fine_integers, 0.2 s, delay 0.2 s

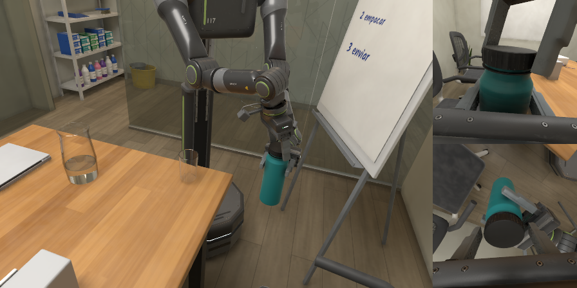R 636 -61 238, 5 28 -96, -98 18 0, 76. L 648 -74 178, 63 -78 0, -78 -63 0, 67. Camera 1181 -563 665, -76 41 -51, 44 90 6
63617,-6098,23774,-18620,22261,2703,7602,64831,-7425,17796,16921,-8128,16884,6664

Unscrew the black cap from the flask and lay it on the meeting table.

63681,-5995,24259,-20098,23389,789,7602,64835,-7414,17869,16930,-8115,16882,5671
